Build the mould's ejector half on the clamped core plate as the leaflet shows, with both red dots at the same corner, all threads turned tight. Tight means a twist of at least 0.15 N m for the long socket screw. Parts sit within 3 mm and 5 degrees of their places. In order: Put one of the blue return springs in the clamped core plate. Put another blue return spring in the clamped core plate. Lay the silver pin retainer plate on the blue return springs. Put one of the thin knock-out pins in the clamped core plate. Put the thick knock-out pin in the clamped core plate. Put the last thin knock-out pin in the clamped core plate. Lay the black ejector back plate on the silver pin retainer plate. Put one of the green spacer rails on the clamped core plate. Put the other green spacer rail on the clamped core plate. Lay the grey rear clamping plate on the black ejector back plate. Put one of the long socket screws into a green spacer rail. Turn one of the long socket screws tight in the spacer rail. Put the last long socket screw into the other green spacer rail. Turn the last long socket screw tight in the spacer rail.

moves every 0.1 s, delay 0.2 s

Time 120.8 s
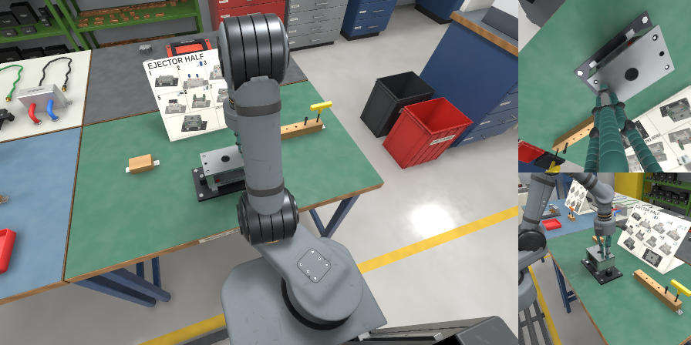C555 R488656381500600500412500452018e498546335

R500500500500446500500
R500500500500446500500
R500500500500446500500
R500500500500446500500
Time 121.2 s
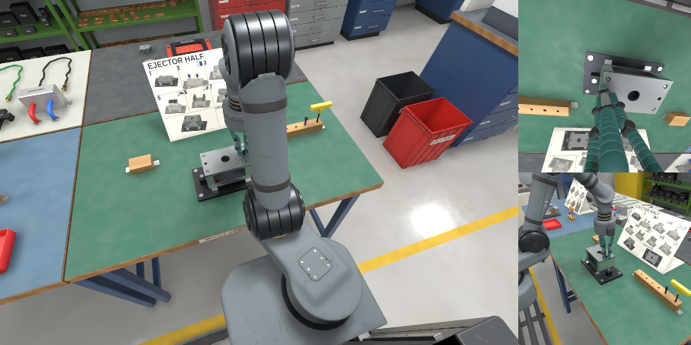C555 R488656381501600500476500403018e499546336

R500500500500446500500
R500500500500446500500
R500500500500446500500
R500500500500446500500
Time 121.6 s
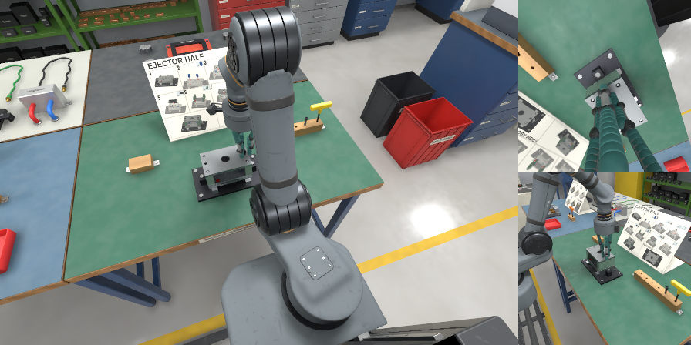C555 R488656381501600500546500411018e502545337

R500500500500446500500
R500500500500446500500
R500500500500446499500
R500500500500446499500
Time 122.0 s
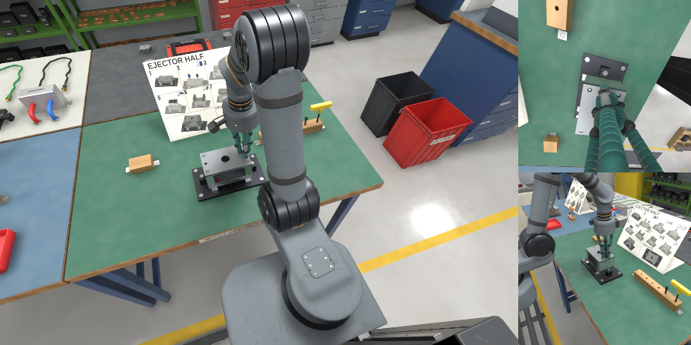C555 R488656381500600501599500484018e505545338

R500500500500446500500
R500500500500446500500
R500500500500446500500
R500500500500446500500
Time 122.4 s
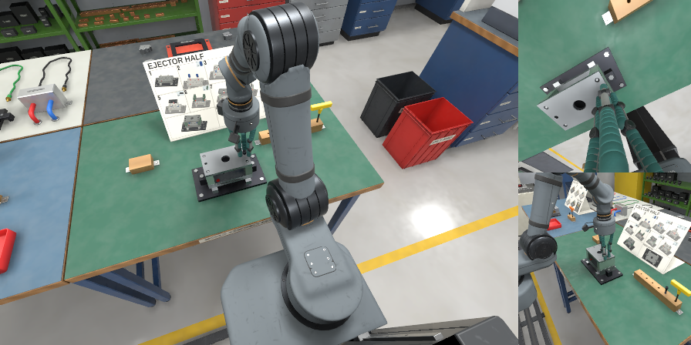C555 R488656381500600501585499553018e508545339

R500500500500446499500
R500500500500446499500
R499500500500446500500
R500500500499446500500
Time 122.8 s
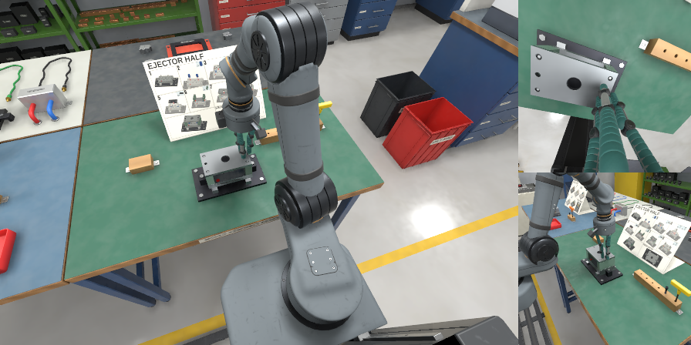C555 R488656381500600501508499600018e510545340

R500500500500446499500
R500500500500446500500
R500500500500446500500
R500500500500450500500
